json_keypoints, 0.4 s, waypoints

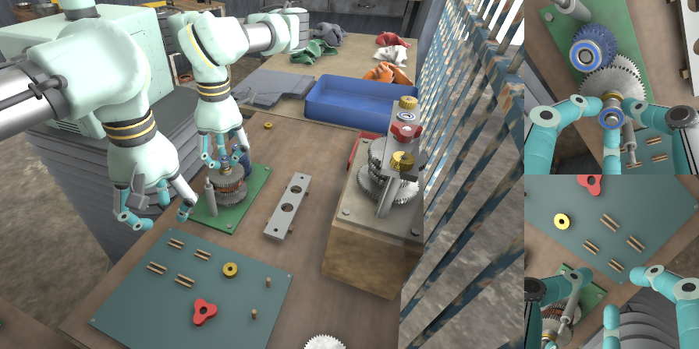R 353 -250 151, 0 0 -100, -99 -12 0, 44, tips 0 -30 146, 26 15 146, -26 15 146. L 359 -58 122, 0 0 -100, 99 12 0, 23, tips 0 19 146, 17 -9 146, -17 -10 145. Base. Camera 620 -465 494, -29 69 -66, 93 37 -2
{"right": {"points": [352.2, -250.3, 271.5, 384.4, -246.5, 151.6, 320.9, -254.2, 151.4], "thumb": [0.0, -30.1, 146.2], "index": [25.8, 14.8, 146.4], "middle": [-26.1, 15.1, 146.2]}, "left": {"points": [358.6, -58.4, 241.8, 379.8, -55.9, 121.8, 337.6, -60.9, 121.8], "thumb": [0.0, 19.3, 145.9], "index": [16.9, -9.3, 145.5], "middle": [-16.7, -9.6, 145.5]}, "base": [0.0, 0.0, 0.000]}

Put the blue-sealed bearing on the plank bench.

{"right": {"points": [352.2, -242.5, 274.1, 384.4, -238.7, 154.2, 320.7, -246.4, 154.0], "thumb": [0.0, -29.3, 146.1], "index": [25.2, 14.7, 146.3], "middle": [-26.2, 15.1, 146.1]}, "left": {"points": [359.7, -49.5, 278.0, 373.6, -47.8, 158.0, 346.2, -51.1, 158.0], "thumb": [0.0, 7.7, 140.6], "index": [3.2, -1.4, 138.4], "middle": [-2.2, -1.5, 137.6]}, "base": [-0.1, 0.2, 0.000]}
